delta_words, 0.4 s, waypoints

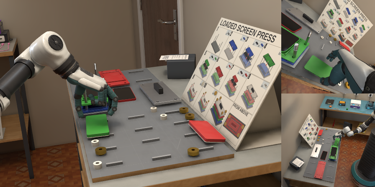R -153 401 1064, 0 100 0, 99 0 15, 68, tips 15 5 124, 24 88 125, 6 88 125, -10 40 66, -21 39 60. Base. Camera 1327, -2 32 95, 100 7 0

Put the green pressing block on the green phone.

R down 35 open 1t500500500i500500500m500500500r500499500l500500500 B500500500
